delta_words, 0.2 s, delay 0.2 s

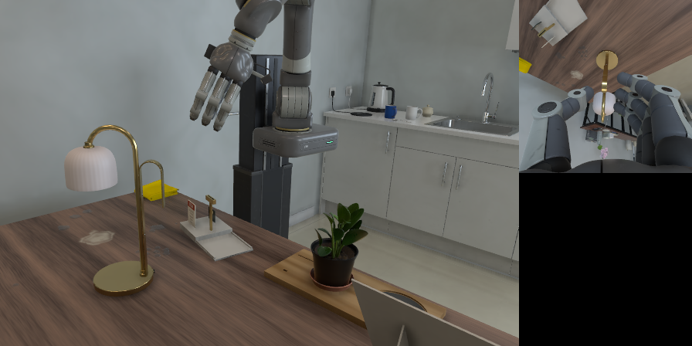R -119 149 960, -41 91 3, 0 3 -100, 37, tips 0 -33 175, 30 28 177, 0 27 177, -30 27 177. Base. Camera 616, 1 29 96, 100 -3 0

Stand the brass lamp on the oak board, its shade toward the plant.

R left 116 up 21 away 3 ccw 2 tipright 11 open 1t500501500i500501501m500502501r500502501 B500500500
